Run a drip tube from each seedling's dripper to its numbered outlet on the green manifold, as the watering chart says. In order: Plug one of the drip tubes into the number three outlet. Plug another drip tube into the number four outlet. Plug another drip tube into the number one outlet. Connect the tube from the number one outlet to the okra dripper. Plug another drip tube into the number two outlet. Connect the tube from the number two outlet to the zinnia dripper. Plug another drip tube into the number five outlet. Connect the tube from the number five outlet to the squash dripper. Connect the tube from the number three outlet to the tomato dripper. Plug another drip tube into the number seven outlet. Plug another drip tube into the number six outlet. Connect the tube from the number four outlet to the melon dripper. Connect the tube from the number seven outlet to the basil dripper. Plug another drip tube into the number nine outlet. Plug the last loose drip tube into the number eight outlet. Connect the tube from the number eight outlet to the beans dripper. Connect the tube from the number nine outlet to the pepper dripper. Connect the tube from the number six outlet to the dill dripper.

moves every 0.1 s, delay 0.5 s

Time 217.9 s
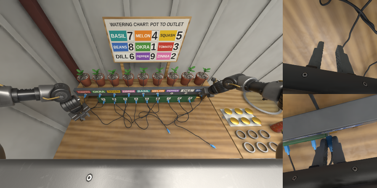C553 R629665374499592540600500502012e638568294 L398668321492599507563500578027e360566292 E500552

R499500522
R499500519505500500500
hold
R499500519
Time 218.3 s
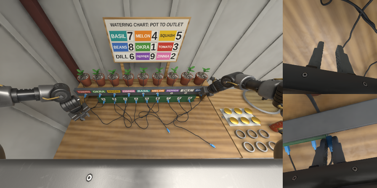C552 R629665375499593538600500502012e636568298 L398668322492599507563499578027e360566292 E500552

R500500514 L502501505
R500499508
R500499503
R499499499 L500501502
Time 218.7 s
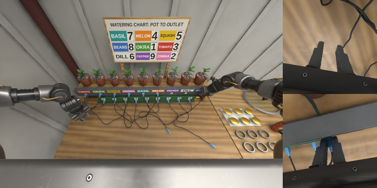C553 R629665376499592538600500502012e636568298 L398668322492599507563499578027e360566292 E500552

R499499498
R499498498 L500500500500501500500
R499498498 L500500500
hold
